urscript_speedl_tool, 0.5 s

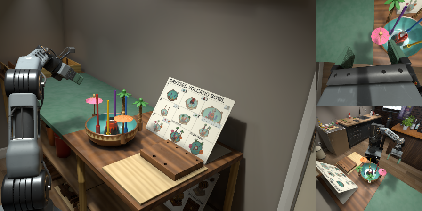R -375 381 1241, 51 63 58, 75 0 -66, 87. Base. Camera 668, 2 37 93, 100 -6 0

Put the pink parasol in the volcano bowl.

speedl(in_tool([0.000, 0.000, 0.000, 0.00, 0.00, 0.00]), a=5)
rq_move(1)
set_base([0.000, 0.000, 0.000])
